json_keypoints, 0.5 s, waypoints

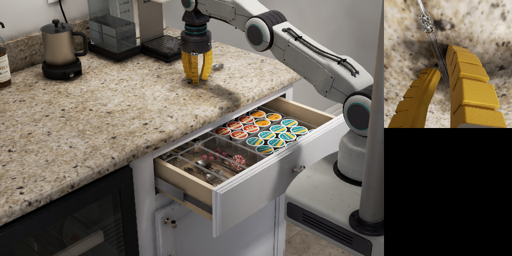R 648 -22 172, 1 0 -100, -99 -15 -1, 21. Camera -590 1193 916, 64 -61 -46, -70 -71 -3
{"arm": {"points": [646.3, -21.5, 292.0, 668.4, -18.6, 172.3, 627.5, -24.7, 171.8]}}

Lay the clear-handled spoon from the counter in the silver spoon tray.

{"arm": {"points": [646.5, -23.3, 290.4, 664.3, -21.4, 170.8, 633.6, -25.9, 170.2]}}
